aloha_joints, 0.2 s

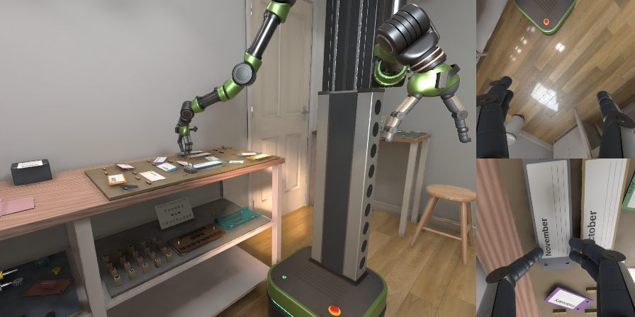R joints 55 23 46 -35 -40 -123, 363 -688 47, 0 0 -100, -1 100 0, 39, tips 0 -28 145, 12 28 147, -12 28 147. L joints 22 -12 116 -42 -110 -89, 322 390 214, 0 0 -100, -58 82 0, 126, tips 0 75 145, 12 -74 147, -12 -74 147. Torso joints 839. Base. Camera 988 534 295, -62 -75 -22, -77 64 -3
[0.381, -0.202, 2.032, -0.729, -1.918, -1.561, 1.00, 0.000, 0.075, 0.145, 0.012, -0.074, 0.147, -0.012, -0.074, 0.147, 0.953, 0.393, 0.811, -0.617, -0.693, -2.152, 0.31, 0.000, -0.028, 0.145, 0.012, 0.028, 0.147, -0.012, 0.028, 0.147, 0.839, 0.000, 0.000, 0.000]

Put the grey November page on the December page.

[0.381, -0.202, 2.032, -0.729, -1.918, -1.561, 1.00, 0.000, 0.075, 0.145, 0.012, -0.074, 0.147, -0.012, -0.074, 0.147, 0.952, 0.370, 0.884, -0.585, -0.735, -2.194, 0.19, 0.000, -0.015, 0.142, 0.012, 0.019, 0.144, -0.012, 0.018, 0.144, 0.839, 0.000, 0.000, 0.000]
